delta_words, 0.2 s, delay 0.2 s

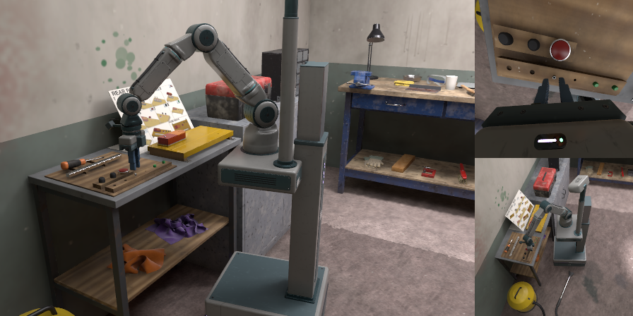R -369 521 1413, 1 100 0, 24 0 97, 20. Base. Camera 1433, 0 33 94, 100 0 0

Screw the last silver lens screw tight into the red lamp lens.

R down 4 tipaway 0 B500500500
